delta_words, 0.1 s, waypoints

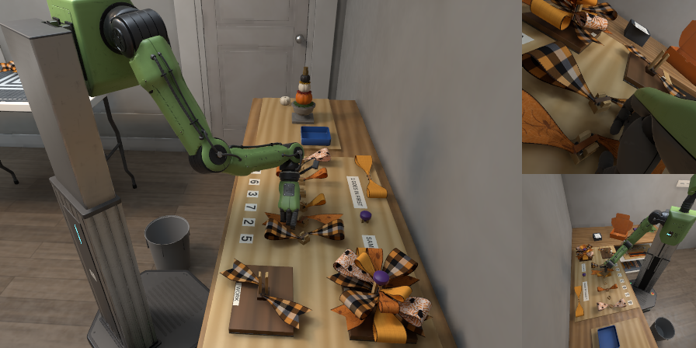R 103 757 891, 6 100 -1, -14 0 -99, 15, tips 18 26 106, 17 68 108, 6 43 74, -10 40 66. Base. Camera 1593, 0 54 84, 100 0 0

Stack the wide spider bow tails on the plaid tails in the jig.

R right 0 tipaway 0 close 1t500502500i500497500m500500500r500500499 B500500500
